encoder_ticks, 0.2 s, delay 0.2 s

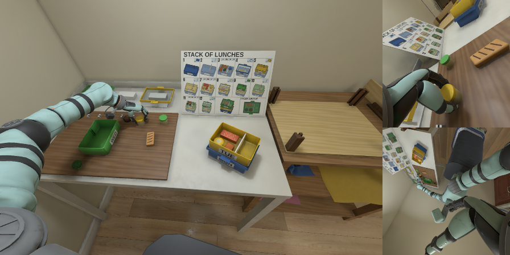R joints 141 135 -75 81 -60 152 -66, 139 -452 630, 38 83 41, -28 53 -80, 81, tips 13 -10 103, 18 89 104, 3 90 105. L joints 52 65 -52 56 135 -64 -47, 570 422 37, 0 0 -100, -65 76 0, 31, tips 13 -16 105, 20 -61 106, 5 -60 106. Torso joints 246. Base. Head 16 42. Camera 135 23 570, 63 21 -75, 28 -96 -3
3654,3584,1192,2965,1363,3777,1296,81,13,-10,103,18,89,104,3,90,105,2639,2783,1459,2681,3580,1314,1508,31,13,-16,105,20,-61,106,5,-60,106,246,0,0,2048,2231,2522

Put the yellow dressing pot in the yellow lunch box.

3654,3584,1192,2965,1363,3777,1296,81,13,-10,103,18,89,104,3,90,105,2639,2783,1459,2681,3580,1314,1508,14,14,-29,102,19,-55,104,5,-55,104,246,0,0,2048,2231,2522
